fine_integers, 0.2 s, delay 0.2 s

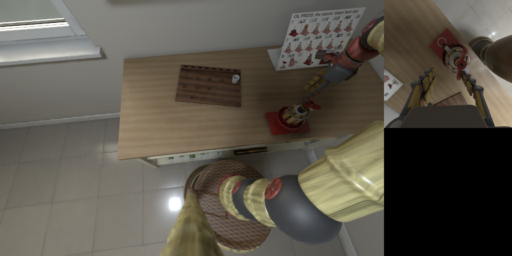R 515 -210 228, 0 0 -100, -94 34 0, 70. Base. Camera 30 202 779, 35 8 -93, 23 -97 0
51508,-21023,22848,17998,-25702,51,7003,0,0,0

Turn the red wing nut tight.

54290,-23348,22790,20065,-24129,17,6969,-4,1,0
